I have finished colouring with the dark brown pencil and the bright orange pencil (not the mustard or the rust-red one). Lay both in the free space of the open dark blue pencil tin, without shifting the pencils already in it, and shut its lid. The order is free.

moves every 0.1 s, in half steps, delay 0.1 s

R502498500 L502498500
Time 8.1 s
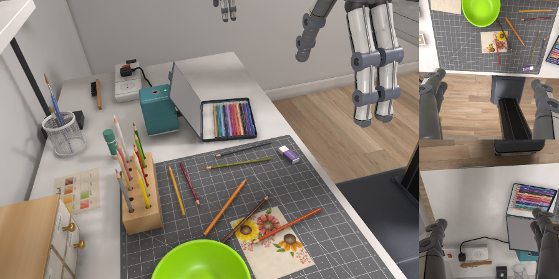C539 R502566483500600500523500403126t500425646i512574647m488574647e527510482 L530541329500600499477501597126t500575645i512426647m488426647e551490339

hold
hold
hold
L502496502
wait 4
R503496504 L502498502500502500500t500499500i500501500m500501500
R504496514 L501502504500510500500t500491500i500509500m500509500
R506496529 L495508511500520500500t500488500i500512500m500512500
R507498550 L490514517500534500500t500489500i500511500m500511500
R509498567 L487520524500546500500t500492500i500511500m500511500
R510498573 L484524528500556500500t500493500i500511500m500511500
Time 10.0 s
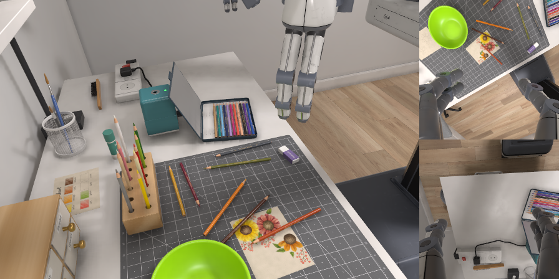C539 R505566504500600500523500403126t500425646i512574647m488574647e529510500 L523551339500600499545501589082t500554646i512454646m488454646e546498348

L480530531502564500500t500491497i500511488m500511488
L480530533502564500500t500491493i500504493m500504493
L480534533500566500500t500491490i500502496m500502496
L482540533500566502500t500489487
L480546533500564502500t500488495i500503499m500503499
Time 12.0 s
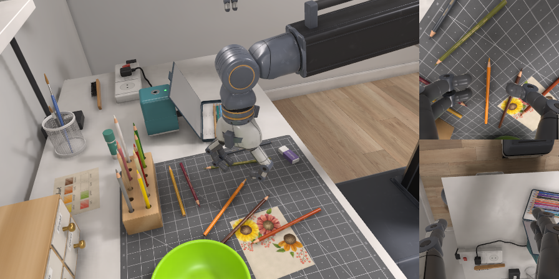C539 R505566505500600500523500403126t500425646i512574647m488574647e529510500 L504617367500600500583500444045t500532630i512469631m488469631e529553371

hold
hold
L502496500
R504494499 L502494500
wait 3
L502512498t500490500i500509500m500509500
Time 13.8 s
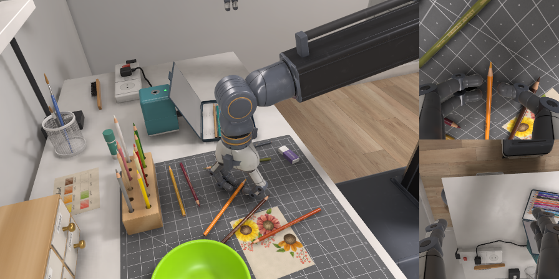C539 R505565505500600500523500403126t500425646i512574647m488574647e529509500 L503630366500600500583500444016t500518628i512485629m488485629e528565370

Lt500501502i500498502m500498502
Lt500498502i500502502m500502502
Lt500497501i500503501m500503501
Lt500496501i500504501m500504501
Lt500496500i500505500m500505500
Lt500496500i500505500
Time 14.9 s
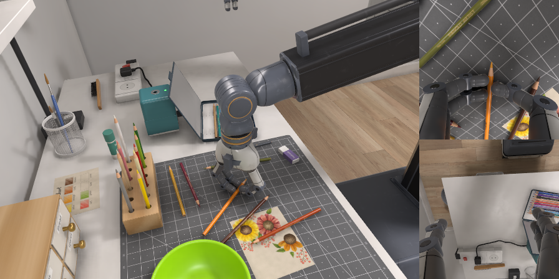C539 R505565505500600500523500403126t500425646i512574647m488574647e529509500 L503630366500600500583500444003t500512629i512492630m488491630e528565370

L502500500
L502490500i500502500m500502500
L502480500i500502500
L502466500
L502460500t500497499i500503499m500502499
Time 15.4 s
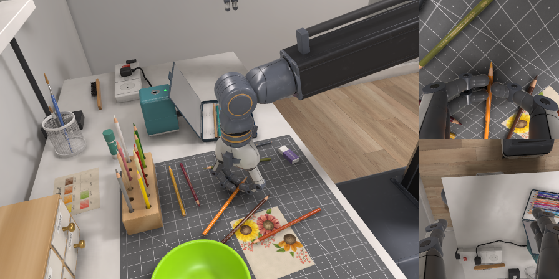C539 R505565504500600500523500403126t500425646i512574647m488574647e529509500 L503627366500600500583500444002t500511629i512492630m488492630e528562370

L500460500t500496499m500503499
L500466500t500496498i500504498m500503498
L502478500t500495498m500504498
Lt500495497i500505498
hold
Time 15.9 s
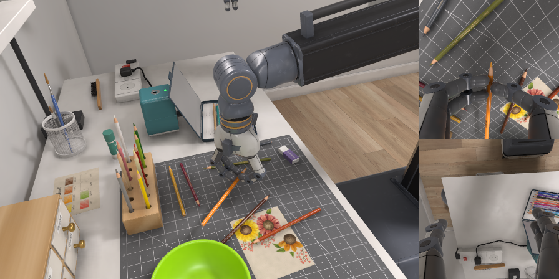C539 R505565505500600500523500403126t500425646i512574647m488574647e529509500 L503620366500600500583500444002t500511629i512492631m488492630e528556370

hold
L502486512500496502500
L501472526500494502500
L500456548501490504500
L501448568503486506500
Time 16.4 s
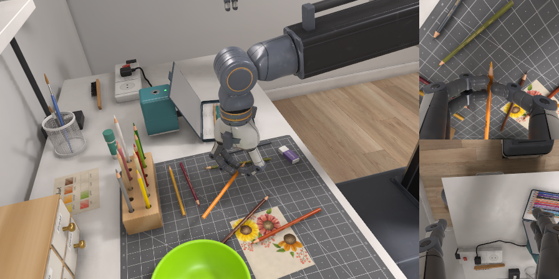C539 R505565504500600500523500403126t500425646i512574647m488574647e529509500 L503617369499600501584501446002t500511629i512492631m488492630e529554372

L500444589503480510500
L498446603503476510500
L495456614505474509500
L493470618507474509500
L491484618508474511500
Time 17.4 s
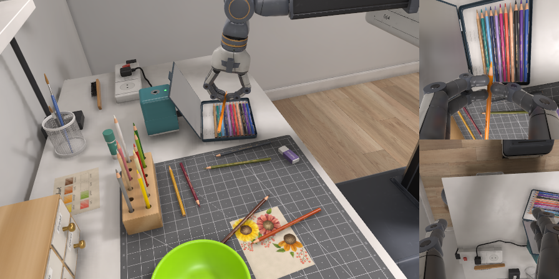C539 R505565505500600500523500403126t500425646i512574647m488574647e529509500 L498605430479598506597521490002t500511629i512492631m488492630e535545420

L470534593509478507500
L470540575507484507500
L476538546505490505500
L487532522
L495516505
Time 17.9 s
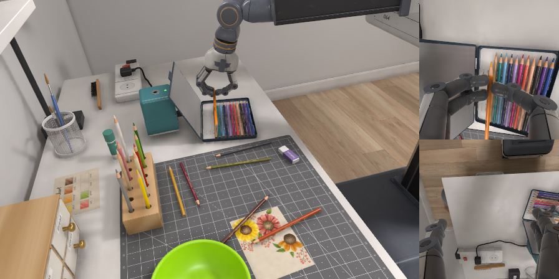C539 R505565505500600500523500403126t500425646i512574647m488574647e529509500 L492615446474596508597525504002t500511629i512492631m488492630e532552433

hold
hold
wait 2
L498514500502500502500
L494532503
L492538501502500502500
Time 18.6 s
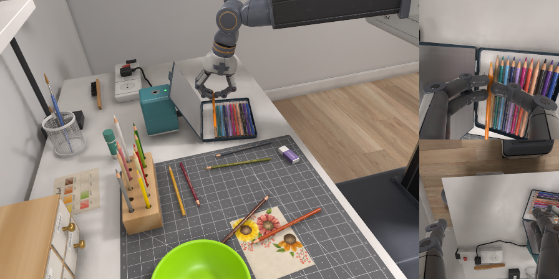C539 R505565505500600500523500403126t500425646i512574647m488574647e529509500 L491618447474596509596526504002t500511629i512492631m488492630e530558433

L492530503
L496524501
L496520503
hold
hold
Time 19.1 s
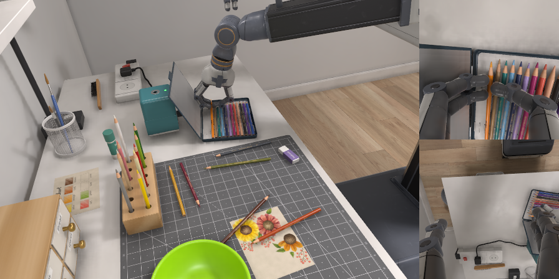C539 R505565505500600500523500403126t500425646i512574647m488574647e529509500 L489626447473596510596526504002t500511629i512492631m488492630e529563434

hold
Lt500497498i500503498m500502499
Lt500499500i500501500m500501500
Lt500502500i500498500m500498500
hold
Li500497500
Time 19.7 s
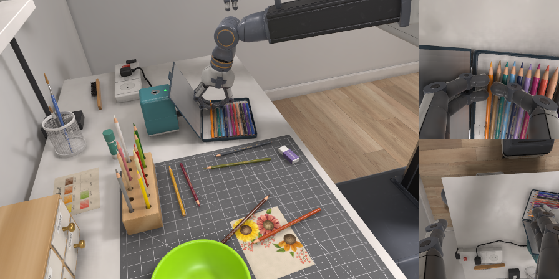C539 R505565505500600500523500403126t500425646i512574647m488574647e529509500 L489626448473596510596526504003t500511630i512492631m488491630e529563434

hold
Lm500499500
hold
Li500500499
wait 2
L506482497t500505500i500494500m500494500
L513462492500502500500
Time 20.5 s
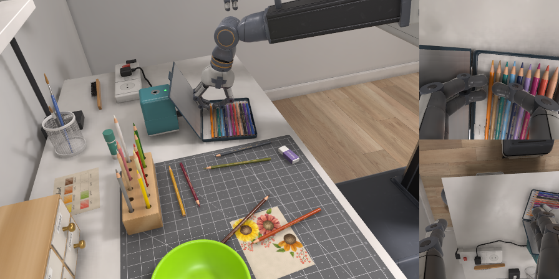C539 R505565505500600500523500403126t500425646i512574647m488574647e529509500 L489625448473596510596526504008t500514629i512488630m488488630e529562434

L521440473500506498500
L526430452497510496500t500502500
L528436422493518495500
L529452397491524493500i500499500
L529468383491528493500
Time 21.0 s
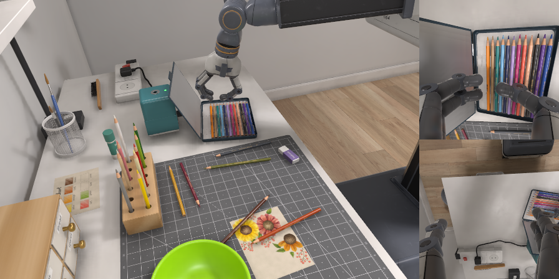C539 R505565505500600500523500403126t500425646i512574647m488574647e529509500 L495611432477597509597523492017t500518629i512483631m488484630e533549421

L531478381491530493500
L530486379491530491500
L530492379491530491500
L530496379491530491500
L530498379491530491500
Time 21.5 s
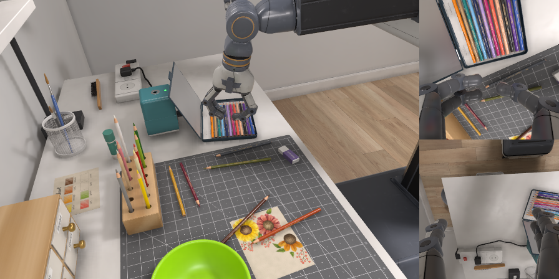C539 R505565505500600500523500403126t500425646i512574647m488574647e529509500 L502608400486599506592515464018t500518629i512483631m488484630e536546396

L530504379493530491500
L530510379493530491500
L529518381493528491500
L529522385493528491500
L527528396495526493500
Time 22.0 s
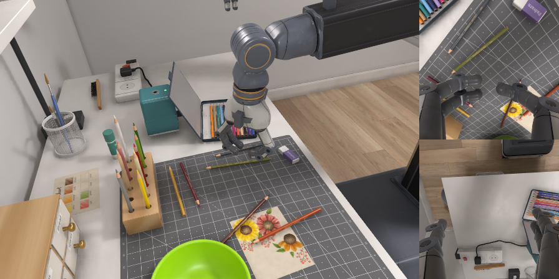C539 R505565505500600500523500403126t500425646i512574647m488574647e529509500 L508611372495600503582506443018t500518629i512483631m488484630e537548376

L524530410497522492500
L517524433497516494500
L512516456497512496500
L507506479
hold
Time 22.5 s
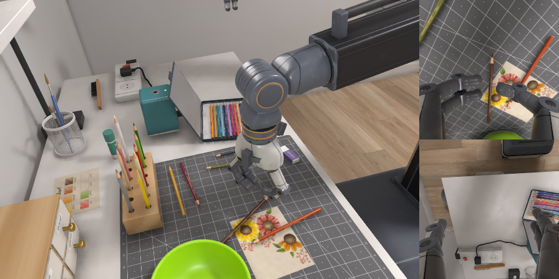C539 R505565504500600500523500403126t500425646i512574647m488574647e529509500 L513618353500600501571500430018t500518629i512483631m488484630e537554359

hold
L502498502
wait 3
L500498502
hold
hold
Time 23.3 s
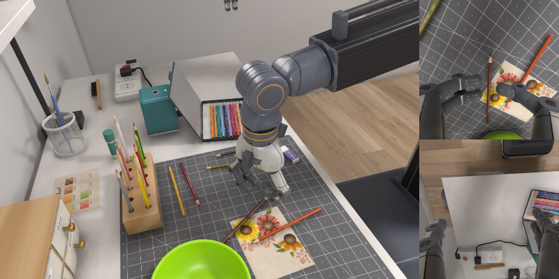C539 R505565504500600500523500403126t500425646i512574647m488574647e529509500 L512618353500600500572500430018t500518629i512483631m488484630e537554359

hold
L504510501
L506524503
L506536503498498500500
L504538503
L504532503
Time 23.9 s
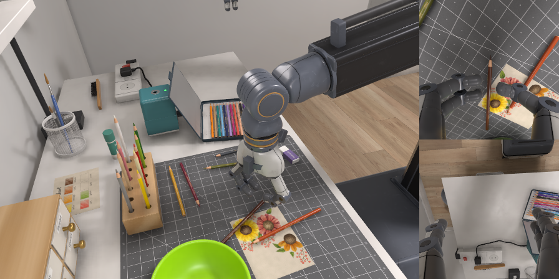C539 R505565504500600500523500403126t500425646i512574647m488574647e529509500 L513623354500600500572500430018t500518629i512483631m488484630e537558360

L502524502
L502518502
L502516500
L502510500
L502502500
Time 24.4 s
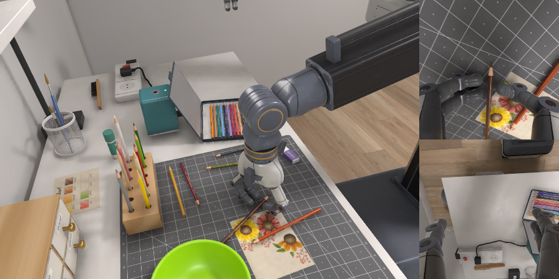C539 R505565505500600500523500403126t500425646i512574647m488574647e529509500 L513630354500600500572500431017t500518629i512483630m488484630e537564360

hold
Lm500499501
Lt500496501i500504501m500503501
Lt500495500i500505500m500504500
Lm500505500
Lt500496500i500505500m500505500
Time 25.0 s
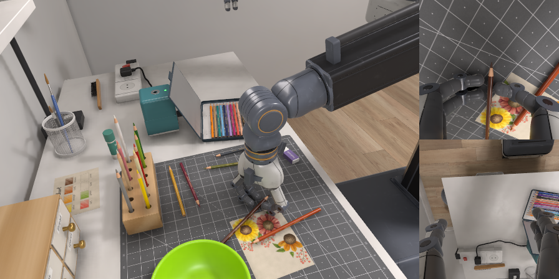C539 R505565505500600500523500403126t500425646i512574647m488574647e529509500 L513630354500600500572500431011t500514629i512486630m488486630e537564360

Li500505500m500504500
Lt500497500m500504500
Lt500497500i500505500m500504500
Lt500502500i500505500m500504500
Lt500500499i500501500m500500499
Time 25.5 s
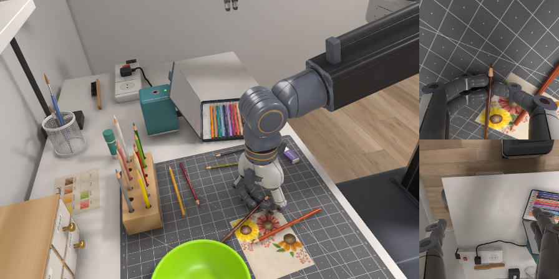C539 R505565505500600500523500403126t500425646i512574647m488574647e529509500 L513630354500600500572500431003t500511629i512492631m488491630e538564360

Lt500498498i500501499m500501499
Li500499499
L502490500t500496499i500501500
L502478500
L502466500m500502500
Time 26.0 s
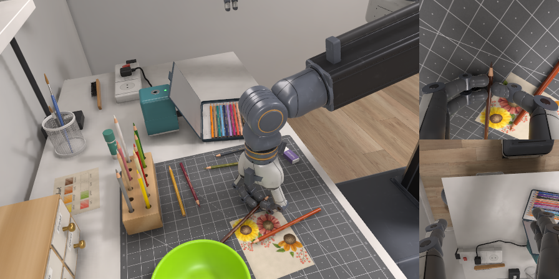C539 R505565504500600500523500403126t500425646i512574647m488574647e529509500 L513629354500600500572500431002t500510629i512491630m488491630e538563360

L502460500i500503499
L502460500t500497498i500504498m500503499
L500466500t500496498m500504499
L502480500t500495497m500504498
Li500505498
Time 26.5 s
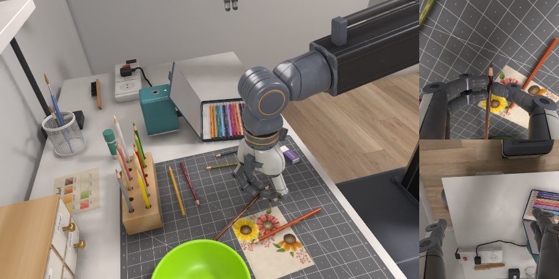C539 R505565504500600500523500403126t500425646i512574647m488574647e529509500 L513621354500600500572500431002t500511629i512492630m488492630e538557360

L502496500
hold
hold
hold
L498486514501496504500
L492474533503490506500
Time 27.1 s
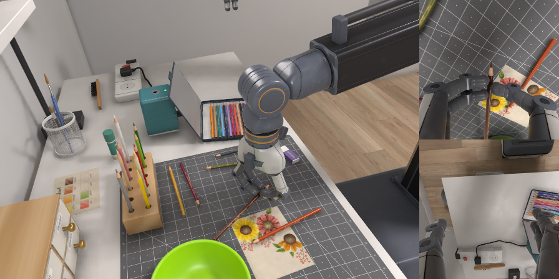C539 R505565504500600500523500403126t500425646i512574647m488574647e529509500 L513620355499600500573500432002t500511629i512492631m488492630e538556361

L486458562503484510500
L481450585504478512500
L475450604504472516500
L471456617506470517500
L470466625511468519500
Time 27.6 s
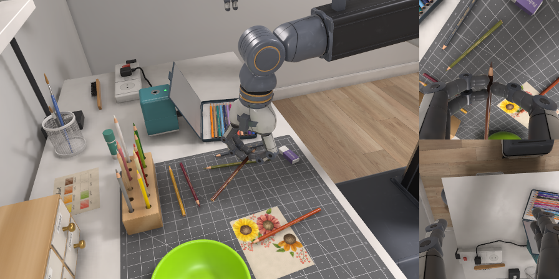C539 R505565504500600500523500403126t500425646i512574647m488574647e529509500 L508610375489599502583510446002t500511629i512492631m488492630e540548374

L470476627511468519500
L470486627513468519500
L470494627513468519500
L470502627515466518500
L470506627517468518500
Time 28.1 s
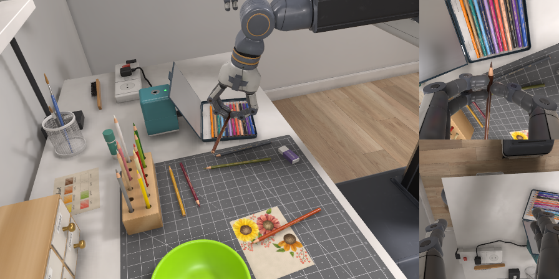C539 R505565505500600500523500403126t500425646i512574647m488574647e529509500 L500606408472596506592528474002t500511629i512492631m488492630e542545400

L470512625517468518500
L470520623516470516500
L471532613516474514500
L472538594514478514500
L478538561509486509500
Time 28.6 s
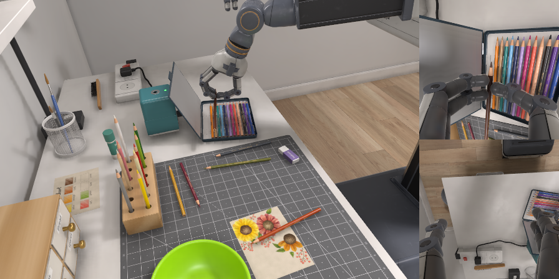C539 R505565505500600500523500403126t500425646i512574647m488574647e529509500 L491613442456589510590544505002t500511629i512492631m488492630e542555428

L484532528505494505500
L491518507
hold
hold
hold
hold
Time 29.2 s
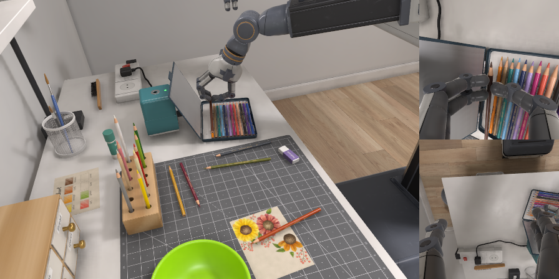C539 R505565505500600500523500403126t500425646i512574647m488574647e529509500 L489618446454588511589545509002t500511629i512492631m488492630e541560432

hold
hold
L502496498
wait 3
L498508500
L492520503
L492524503
L494520503
